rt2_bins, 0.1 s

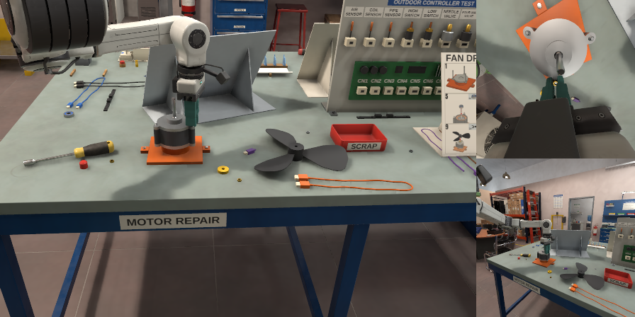R 797 -69 991, 0 0 -100, 100 -4 0, 9. Base. Camera -205 -300 1479, 86 9 -51, 12 -99 4

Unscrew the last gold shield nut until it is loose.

0 128 128 128 128 128 132 190 128 128 128
